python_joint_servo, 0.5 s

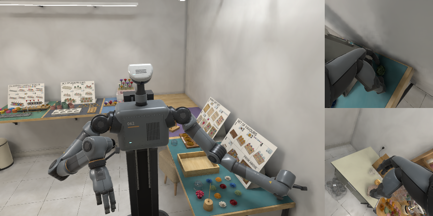R joints 18 48 -12 144 42 -101 40, 469 -190 262, -1 -1 -100, 98 21 -1, 63, tips 17 7 124, 27 86 125, 6 86 125, -13 40 66. L joints 23 35 28 45 -17 -100 113, 358 708 3, -3 0 -100, 87 -49 -3, 25, tips 17 -18 108, 27 -75 109, 6 -44 75, -13 -40 66. Torso joints 696. Base. Camera 1108 -110 871, -92 20 -35, 21 98 -1
right.servo_j([0.312, 0.835, -0.218, 2.510, 0.730, -1.754, 0.697])
right.gripper.move(0.063)
right.move_thumb(0.017, 0.007, 0.124)
right.move_index(0.027, 0.086, 0.125)
right.move_middle(0.006, 0.086, 0.125)
right.move_ring(-0.013, 0.040, 0.066)
left.servo_j([0.408, 0.618, 0.480, 0.780, -0.289, -1.754, 1.972])
left.gripper.move(0.025)
left.move_thumb(0.017, -0.018, 0.108)
left.move_index(0.027, -0.075, 0.109)
left.move_middle(0.006, -0.044, 0.075)
left.move_ring(-0.013, -0.040, 0.066)
torso.move(0.696)
base.move(0.000, 0.000, 0.000)

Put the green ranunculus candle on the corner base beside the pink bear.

right.servo_j([0.315, 0.834, -0.221, 2.509, 0.729, -1.755, 0.699])
right.move_index(0.027, 0.087, 0.125)
left.servo_j([0.415, 0.620, 0.477, 0.758, -0.287, -1.740, 1.978])
left.move_index(0.026, -0.075, 0.109)
left.move_middle(0.006, -0.044, 0.074)
left.move_ring(-0.013, -0.041, 0.067)
base.move(0.000, 0.000, -0.001)
